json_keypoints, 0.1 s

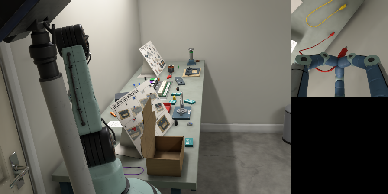R 268 -457 1131, 25 4 -97, 96 16 25, 0, tips 0 -10 132, 5 2 131, -7 5 133. Base. Camera -396 795 1629, 22 -91 -34, -97 -21 -9
{"arm": {"points": [238.1, -461.9, 1247.2, 257.8, -458.5, 1128.4, 277.3, -455.2, 1133.5], "thumb": [0.0, -10.4, 132.3], "index": [5.0, 1.8, 130.9], "middle": [-7.4, 4.9, 133.4]}, "base": [0.0, 0.0, 0.000]}

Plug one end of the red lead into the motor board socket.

{"arm": {"points": [237.5, -447.3, 1292.4, 260.3, -454.8, 1174.4, 279.4, -451.9, 1179.6], "thumb": [0.0, -6.7, 129.3], "index": [0.2, 0.8, 128.4], "middle": [0.5, -0.1, 127.4]}, "base": [-0.1, 0.0, 0.000]}
